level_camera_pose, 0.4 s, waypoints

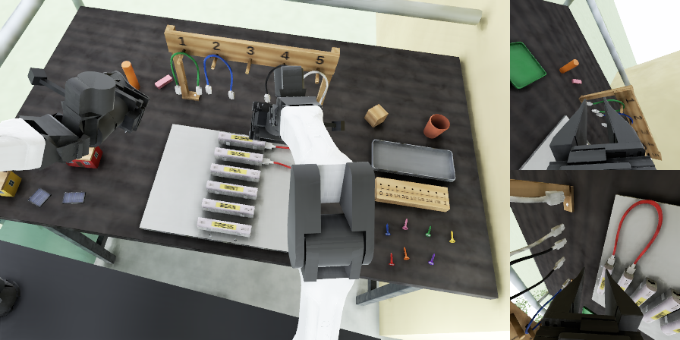R 86 695 466, -24 85 47, -11 45 -88, 35. L -285 569 499, 14 47 87, 46 -81 36, 30. Camera 781, 3 89 45, 100 -3 0
R522674367476585547489545412035 L429642375514547587546419536030

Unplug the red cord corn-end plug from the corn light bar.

R519689363465589530485526405035
